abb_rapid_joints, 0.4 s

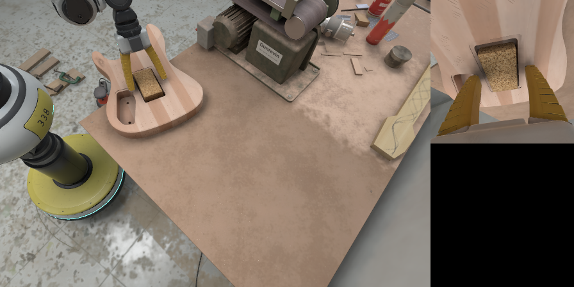R joints -24 35 157 -22 89 88, 481 97 54, 17 -34 -93, 89 45 0, 89. Torso joints 108. Camera 640 -422 680, 8 43 -90, 100 -3 7
MoveAbsJ [-24.4,34.7,157.0,-22.2,89.3,87.6], vmax, fine, tool0;
g_MoveTo 89.1;
Set_torso [107.6];

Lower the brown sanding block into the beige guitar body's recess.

MoveAbsJ [-24.9,29.8,152.2,-22.2,89.4,88.1], vmax, fine, tool0;
g_MoveTo 89.0;
